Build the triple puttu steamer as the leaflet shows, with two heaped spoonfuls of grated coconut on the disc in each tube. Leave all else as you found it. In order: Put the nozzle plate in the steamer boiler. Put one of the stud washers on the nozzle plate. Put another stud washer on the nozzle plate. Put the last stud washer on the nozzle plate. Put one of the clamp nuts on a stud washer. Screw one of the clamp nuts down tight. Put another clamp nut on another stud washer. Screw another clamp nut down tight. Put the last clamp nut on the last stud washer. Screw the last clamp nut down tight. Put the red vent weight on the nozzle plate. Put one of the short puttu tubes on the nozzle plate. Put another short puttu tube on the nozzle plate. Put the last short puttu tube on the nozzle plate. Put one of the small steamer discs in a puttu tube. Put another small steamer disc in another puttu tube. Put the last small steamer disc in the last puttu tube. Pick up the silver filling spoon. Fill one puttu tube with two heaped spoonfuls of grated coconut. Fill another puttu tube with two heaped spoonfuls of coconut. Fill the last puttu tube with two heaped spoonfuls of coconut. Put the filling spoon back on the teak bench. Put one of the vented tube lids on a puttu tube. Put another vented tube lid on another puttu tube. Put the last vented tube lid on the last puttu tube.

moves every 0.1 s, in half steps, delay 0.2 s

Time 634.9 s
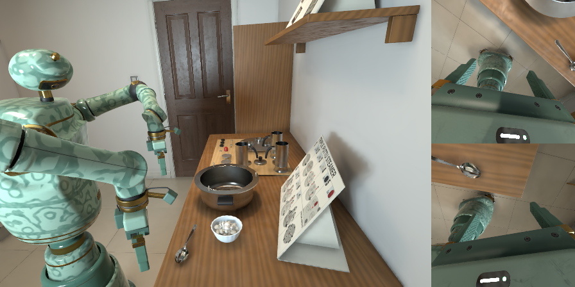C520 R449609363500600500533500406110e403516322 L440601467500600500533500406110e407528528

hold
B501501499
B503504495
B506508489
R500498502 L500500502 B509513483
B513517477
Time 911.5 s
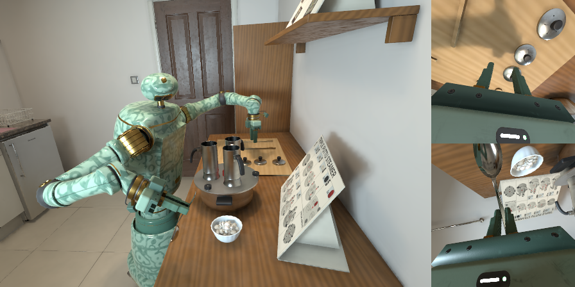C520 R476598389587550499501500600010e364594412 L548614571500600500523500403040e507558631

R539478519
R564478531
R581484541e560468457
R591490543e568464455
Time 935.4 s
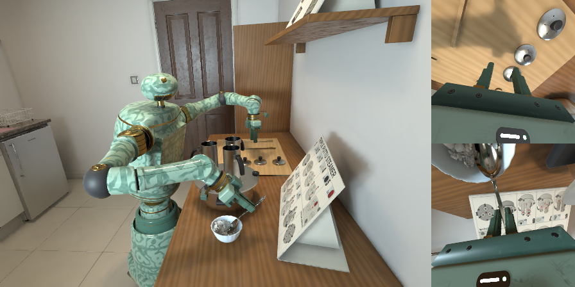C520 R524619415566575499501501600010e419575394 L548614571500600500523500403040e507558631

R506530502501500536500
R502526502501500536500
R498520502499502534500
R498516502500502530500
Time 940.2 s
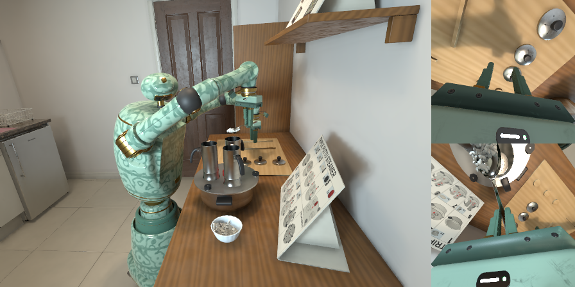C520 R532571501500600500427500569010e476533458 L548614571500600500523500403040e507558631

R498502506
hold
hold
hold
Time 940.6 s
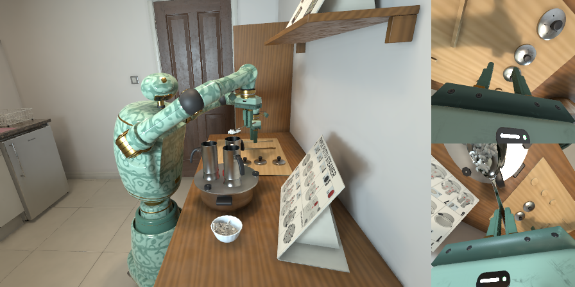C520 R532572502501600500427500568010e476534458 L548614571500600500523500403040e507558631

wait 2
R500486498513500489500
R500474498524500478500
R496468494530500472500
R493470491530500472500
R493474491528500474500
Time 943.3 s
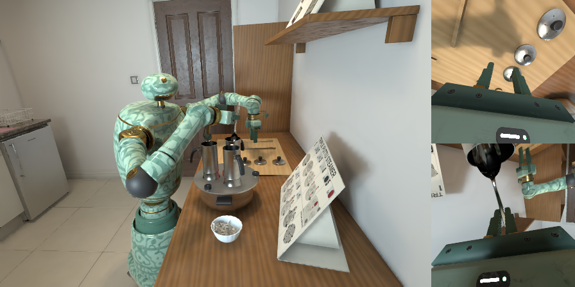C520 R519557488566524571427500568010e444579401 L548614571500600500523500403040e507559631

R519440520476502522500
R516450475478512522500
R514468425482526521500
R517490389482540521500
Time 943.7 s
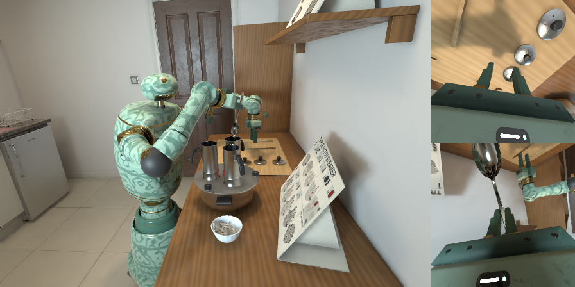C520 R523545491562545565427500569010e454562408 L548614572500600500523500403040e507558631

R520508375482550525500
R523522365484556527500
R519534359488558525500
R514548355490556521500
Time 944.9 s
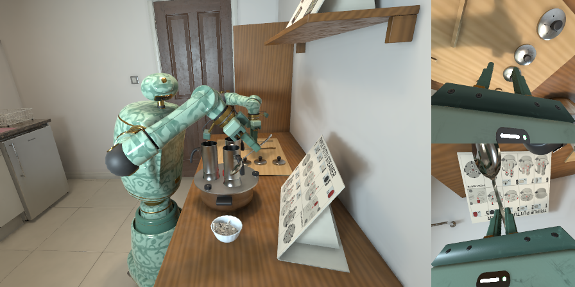C520 R529573418571571499502500600010e426567396 L548614571500600500523500403040e507559631

R478594478498502472500
R479574486498500474500
R483548493500500478500
R488524497499500486500
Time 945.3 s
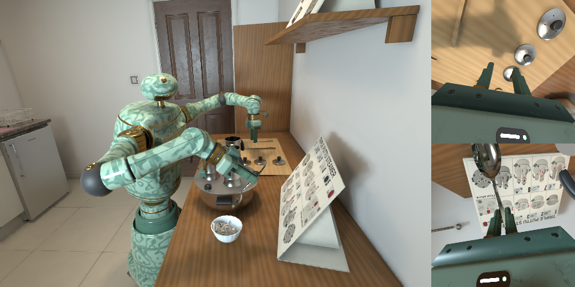C520 R525594412583556498502500600010e409575394 L548614571500600500523500403040e507559631

hold
hold
hold
R498524500
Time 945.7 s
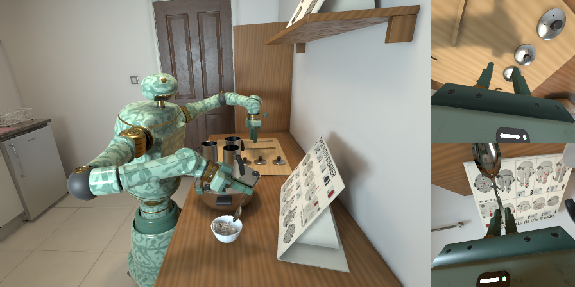C520 R523599411587549498502501600010e405576394 L548614571500600500523500403040e507558631

R496552500
R494560500500500502500
R494554502501500508500
R502544500501500518500
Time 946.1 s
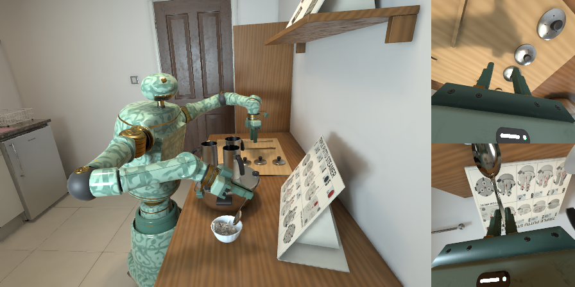C520 R522607411587549498502501600010e404577394 L548614571500600500523500403040e507559631

R510538501500500530500e540500497
R510532501501500536500
R506528502501500538500
R502530502501500538500
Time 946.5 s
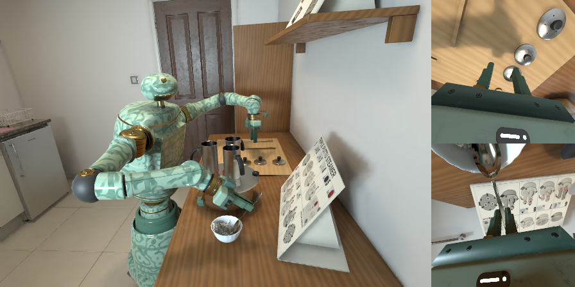C520 R524615411578562498501501600010e412578394 L548614571500600500523500403040e507559631

R502530502501500538500
R500530502503500538500
R498528502501500536500
R496524502501500536500
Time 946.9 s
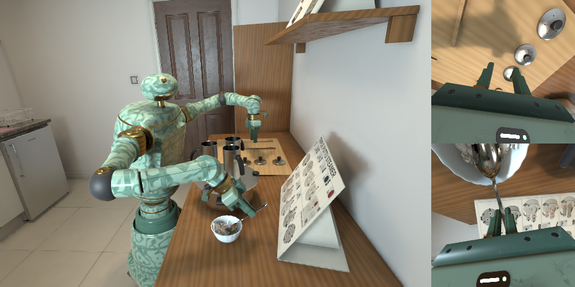C520 R524623411555584499501500600010e424577395 L548614571500600500523500403040e507559631

R498520502501500534500
R498516502501500532500
R498512500500500530500
R500510500500500530500
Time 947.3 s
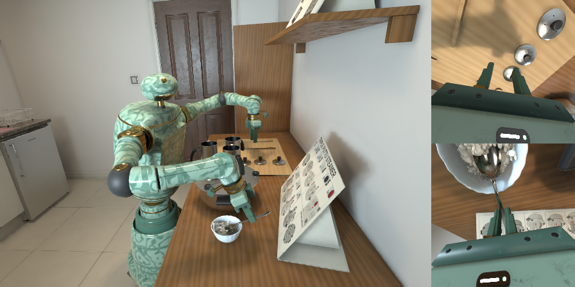C520 R524628411532595500501500600010e435576398 L548614571500600500523500403040e507559631

R502510502500500530500
R502512502500500530500
R504510502501500532500
R504508500501500534500
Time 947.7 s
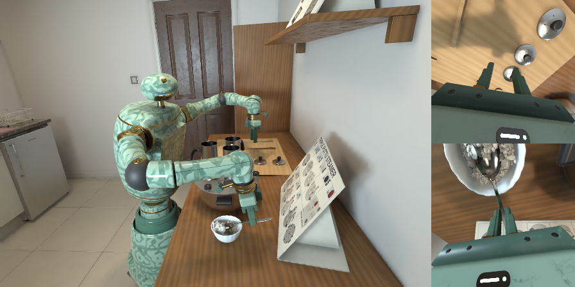C520 R524630411510599500501500600010e447574403 L548614571500600500523500403040e507559631

R504504502501500534500
R500496504508498531500
R500486504512498523500
R502474500497500508500
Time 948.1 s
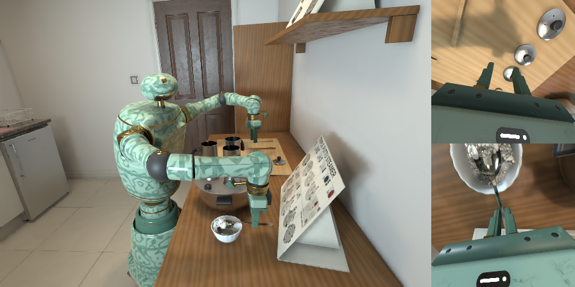C520 R525632411488599501501499600010e461571412 L548614571500600500523500403040e507559631

R502464498480500494500
R502456496487500487500
R502460500501500484500
R502476500507500489500
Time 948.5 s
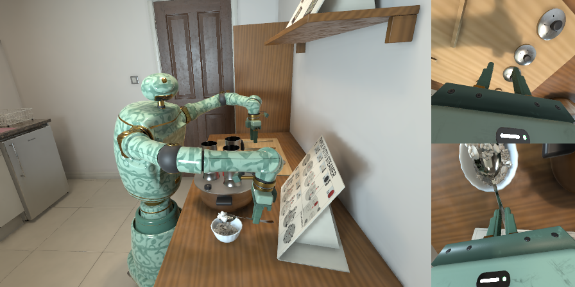C520 R526625411486599497501503600010e461567413 L548614571500600500523500403040e507559631

hold
hold
hold
R500480504
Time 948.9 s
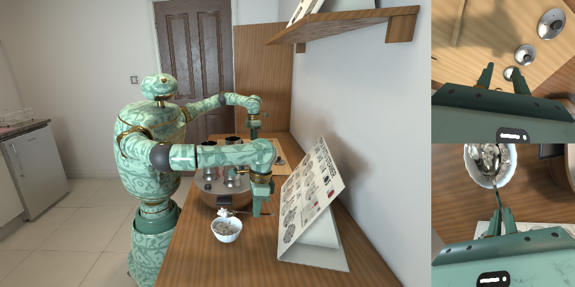C520 R526622411491600500501500600010e459566411 L548614571500600500523500403040e507559631

R500456506
R501430512
R501412518500498500500
R502402528500494500500
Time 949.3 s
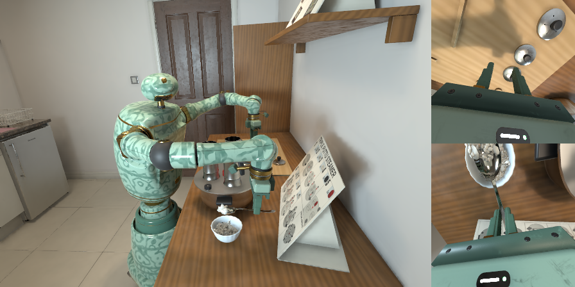C520 R526616411491600500501500600010e459562412 L548614571500600500523500403040e507559631

R503400540500488500500
R506406553500484498500
R507412565500482498500
R506422573500482498500
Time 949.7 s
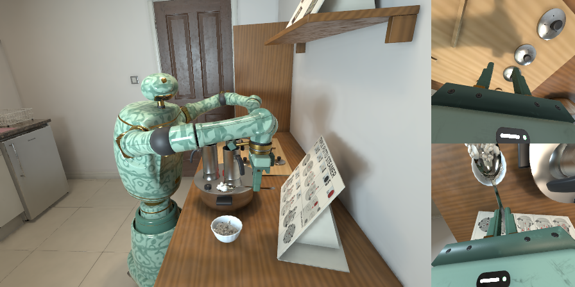C520 R527596418492600499495500600010e461550417 L548614571500600500523500403040e507559631

R507428583500480498500
R509440589502476498500
R508446595502474498500
R506454599502474496500
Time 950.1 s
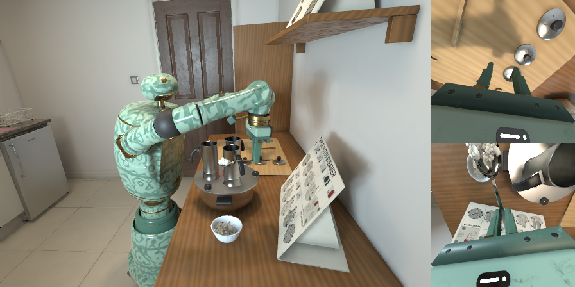C520 R530578437494600498478500598010e464541425 L548614571500600500523500403040e507559631

R506462601502474496500
R506470605502474496500
R504476607502474496500
R504482607502472496500
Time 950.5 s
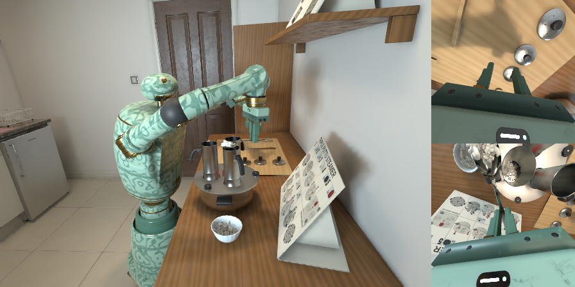C520 R531570458496600498460500592010e468536436 L548614571500600500523500403040e507559631

R502488606502470498500
R502494606502470498500
R499500608502470496500
R498506600502472496500
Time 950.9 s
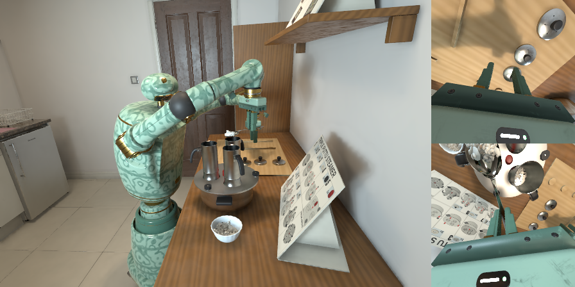C520 R532568478498600499444500583010e473533447 L548614571500600500523500403040e507559631

R497510590504476496500
R499516564504484498500
R499518540502490500500
R498510520
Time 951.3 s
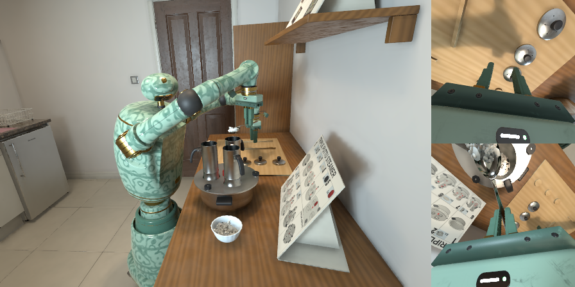C520 R532569499501600500429500570010e477535457 L548614571500600500523500403040e507559631

hold
hold
hold
hold
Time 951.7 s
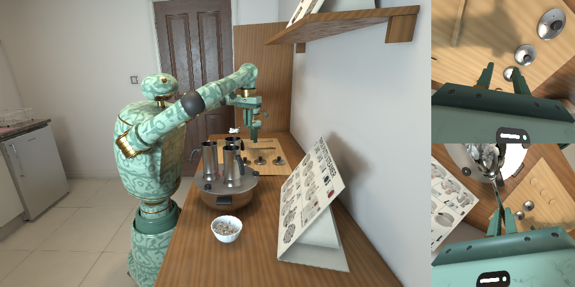C520 R532571502500600501427500568010e477536458 L548614571500600500523500403040e507559631

R500488498511500487500e501516462
R502478498524500476500e494522429
R499472492530500472500e488526419
R495472492530500474500e486532423
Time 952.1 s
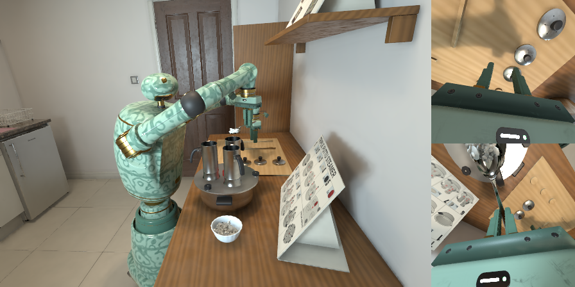C520 R532570503507600506427501568010e477538451 L548614572500600500523500403040e507558631

R493476491528500474500
R491478491528500474500
R487478487530500474500
R487480485530500474500
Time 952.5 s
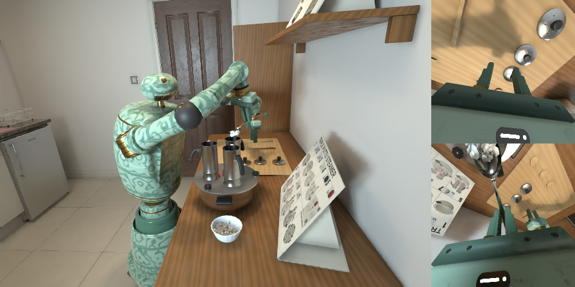C520 R532565501526593527426501568010e473546435 L548614571500600500523500403040e507559631

R487482485528502474500
R485484483528502474500
R481484480528500472500
R482486478528500472500
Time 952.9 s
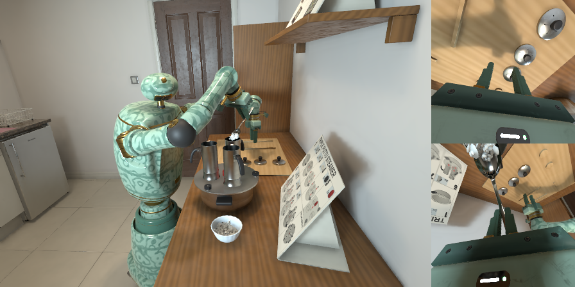C520 R529560498545575548427500568010e468557421 L548614571500600500523500403040e507558631

R480488478528500474500
R480490478528500474500
R478492476530500472500
R478494474530500472500
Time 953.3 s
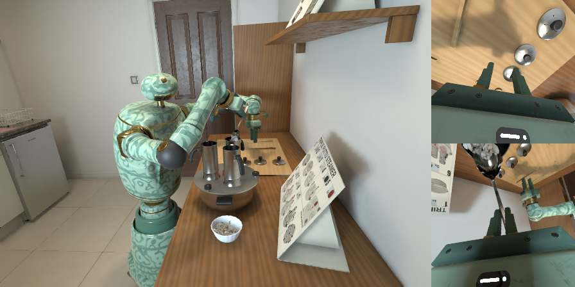C520 R525558494557556560427500568010e460571411 L548614571500600500523500403040e507558631

R476496474528500474500
R478498476526500476500
R485500485517500483500
hold
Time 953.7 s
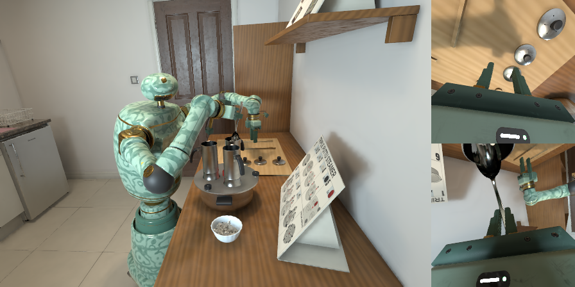C520 R519557488566526570427500568010e448587404 L548614571500600500523500403040e507558631

hold
R502494504498500502500
R507476511491498507500
R515456517485498515500
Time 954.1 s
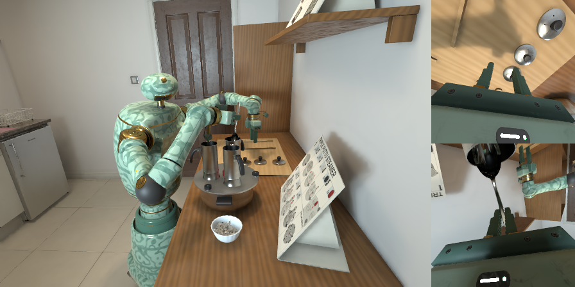C520 R519557488566523571427500568010e447589404 L548614571500600500523500403040e507558631

R520442526478500520500
R519438520476502522500
R516450475478514522500
R514470425480526521500
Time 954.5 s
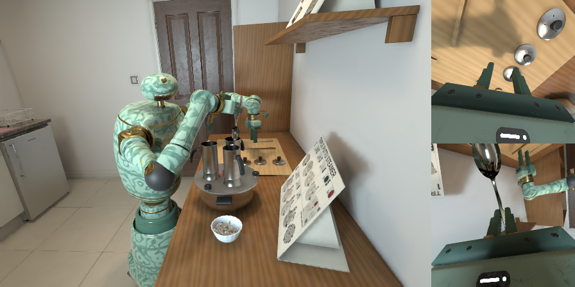C520 R523546491562542567427500568010e458571410 L548614571500600500523500403040e507558631

R515490389482540521500
R518508373482550525500
R521522365484556527500
R519534357488558525500
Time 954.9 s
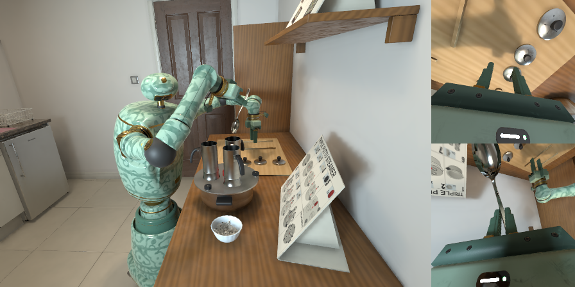C520 R527543471568560543447500585010e453558408 L548614571500600500523500403040e507558631

R513546357492556521500
R509558356495554518500
R502568368495546512500
R495578381498536506500
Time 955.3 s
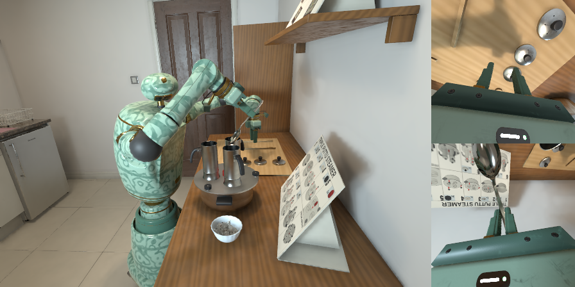C520 R531552441568572511485499599010e444555404 L548614571500600500523500403040e507558631

R490586401498520498500
R488594423499506490500
R485600441499502482500
R482602452498502478500
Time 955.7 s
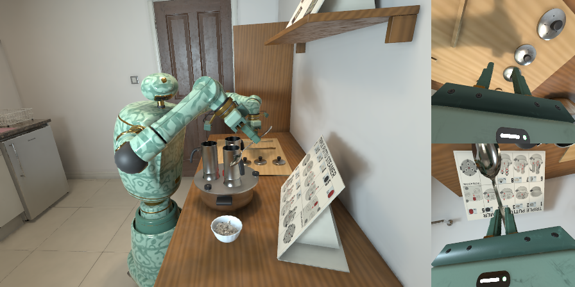C520 R530570419569572499501500600010e433566397 L548614571500600500523500403040e507558631

R479600466498500474500
R478594478498500472500
R479572486498500472500
R481548492500500476500
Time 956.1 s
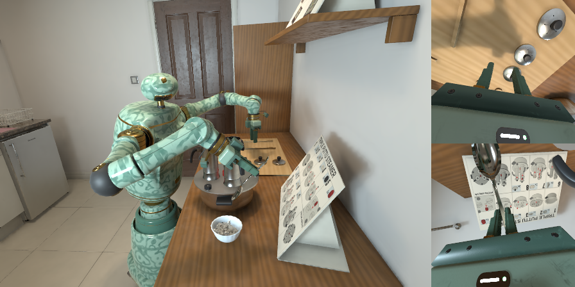C520 R526589412580560498502501600010e413577394 L548614571500600500523500403040e507558631

R488522499499500486500
R496506502
hold
hold
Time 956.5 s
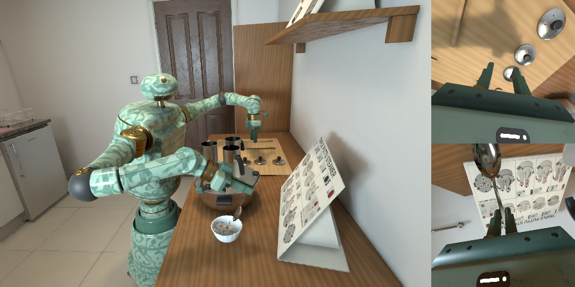C520 R523598411588548498502500600010e405577394 L548614571500600500523500403040e507558631

R496526496
R495552492
R493562489500500502500
R493556491499500508500
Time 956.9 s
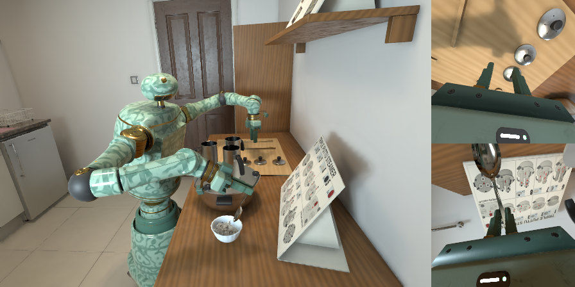C520 R523604411587548498502500600010e404578394 L548614571500600500523500403040e507558631

R499544492501500518500
R509538491502500530500
R511532493501500536500
R508530495501500538500
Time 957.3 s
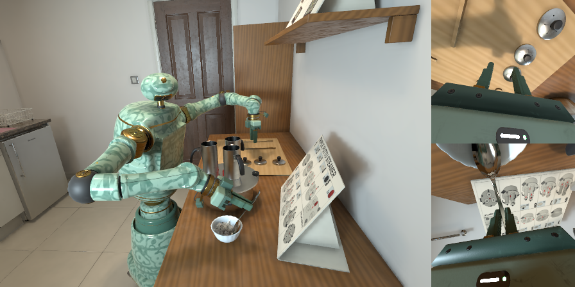C520 R523614408581559498502500600010e408580394 L548614571500600500523500403040e507558631

R504528496501500538500
R502528500501500538500
R504528502501500538500
R506530502501500536500
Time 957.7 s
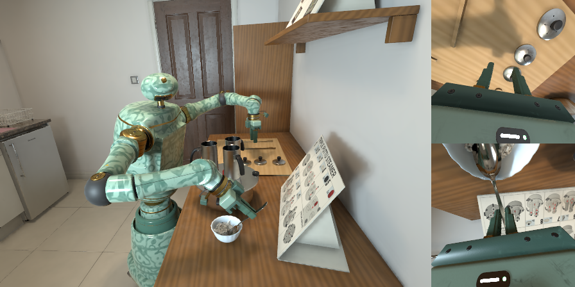C520 R524621407561579499501500600010e420582395 L548614571500600500523500403040e507558631

R502526502501500536500e559490513
R498522502501500534500
R496514502501500532500
R496514502502500530500
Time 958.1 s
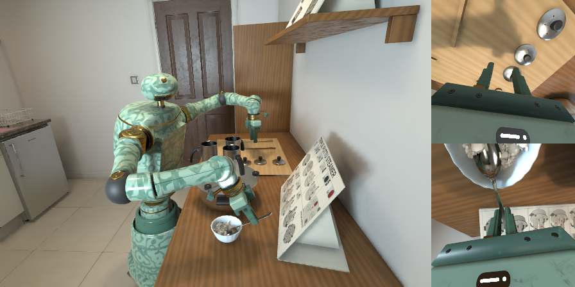C520 R525627407538592499501500600010e433581397 L548614571500600500523500403040e507558631

R496510502500500530500
R496510504500500530500
R498510504499500532500
R500510504499500532500
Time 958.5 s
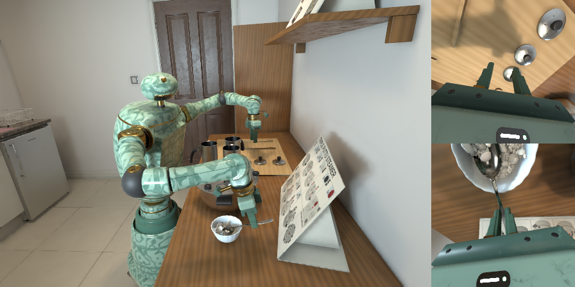C520 R524630407516599500501500600010e443578401 L548614571500600500523500403040e507558631

R501508508501500534500
R501506512503500534500
R501496518510498529500
R501486518512498521500
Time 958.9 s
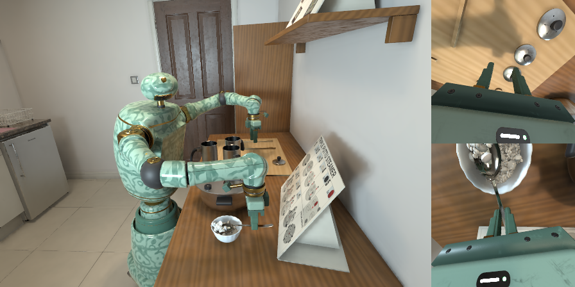C520 R525632408494600501502499600010e457575409 L548614571500600500523500403040e507558631

R503472510497500508500
R506462502480500496500
R504458500485500487500
R504460498501500484500
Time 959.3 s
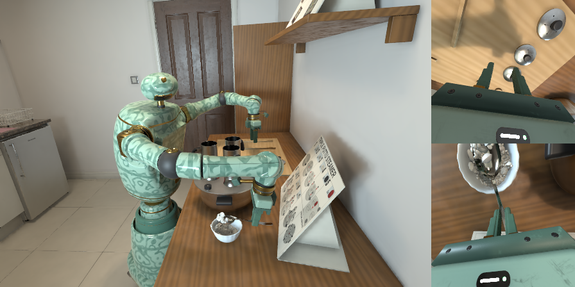C520 R525628411483598501501499600010e462571413 L548614571500600500523500403040e507558631

R502476498507500489500
R500490500
hold
hold
